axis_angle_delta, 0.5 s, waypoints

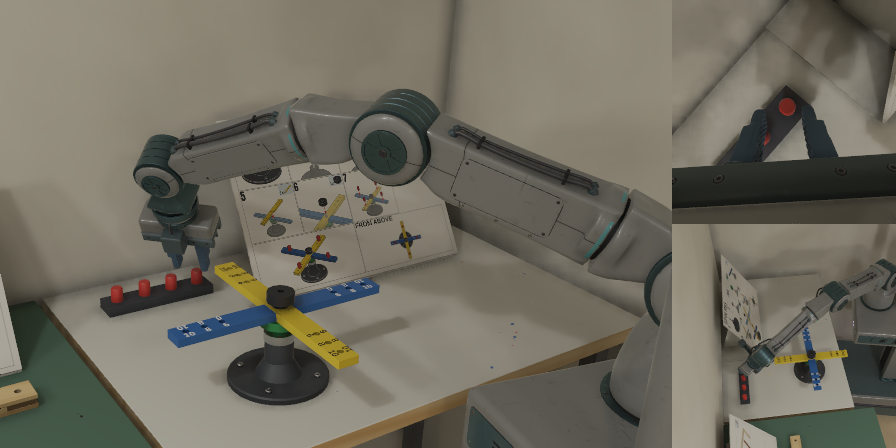R 648 439 61, 43 -27 -86, -54 -84 0, 34. Camera -607 749 641, 85 -38 -37, -39 -92 5

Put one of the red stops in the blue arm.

position: 1.3 -1.2 -2.5; rotation: -0.07 0.06 -1.00 0.8
